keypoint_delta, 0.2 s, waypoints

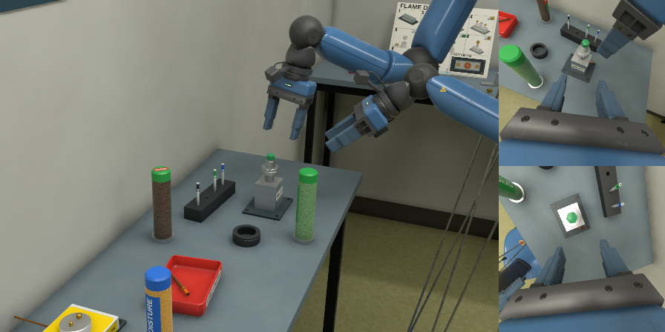R 87 473 1288, -20 98 -6, -85 -14 50, 59. L 198 474 1225, -76 65 8, 10 0 99, 50. Camera 651, 1 40 91, 100 -3 0

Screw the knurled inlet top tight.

R540503537466499486466481497 L501500501499500498499499498
